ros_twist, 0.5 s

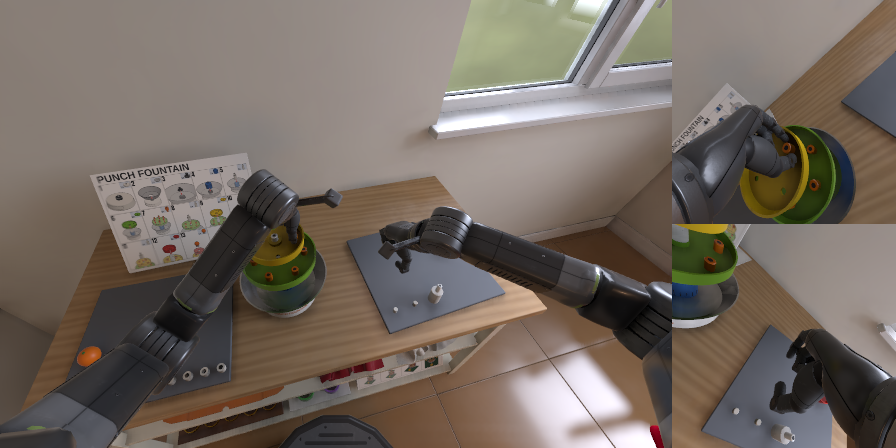R 476 -140 918, 0 0 -100, 94 35 0, 25, tips 16 19 106, 16 75 107, 6 44 74, -10 41 66, -21 39 60. L 496 98 990, 0 -1 -100, -99 -12 0, 11, tips 16 -28 125, 16 -65 126, 7 -44 67, -10 -41 59, -22 -41 53. Base. Head 0 46. Camera 75 -1 1459, 69 0 -72, 0 -100 0

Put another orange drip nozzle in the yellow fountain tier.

right_twist: {linear: {x: 0.000, y: 0.000, z: 0.000}, angular: {x: 0.00, y: 0.00, z: 0.00}}
right_gripper: {position: 0.025}
right_thumb: {thumb_x: 0.000, thumb_y: 0.000, thumb_z: 0.000}
right_index: {index_x: 0.000, index_y: 0.000, index_z: 0.000}
right_middle: {middle_x: 0.000, middle_y: 0.000, middle_z: 0.000}
right_ring: {ring_x: 0.000, ring_y: 0.000, ring_z: 0.000}
right_little: {little_x: 0.000, little_y: 0.000, little_z: 0.000}
left_twist: {linear: {x: -0.009, y: 0.014, z: 0.039}, angular: {x: 0.00, y: 0.00, z: -0.02}}
left_gripper: {position: 0.011}
left_thumb: {thumb_x: -0.002, thumb_y: 0.001, thumb_z: 0.000}
left_index: {index_x: 0.000, index_y: -0.004, index_z: 0.000}
left_middle: {middle_x: 0.000, middle_y: 0.000, middle_z: 0.007}
left_ring: {ring_x: 0.000, ring_y: 0.001, ring_z: 0.006}
left_little: {little_x: 0.000, little_y: 0.001, little_z: 0.006}
cmd_vel: {linear: {x: 0.000, y: 0.000}, angular: {z: 0.000}}
head: {pan: 0.00, tilt: 0.00}
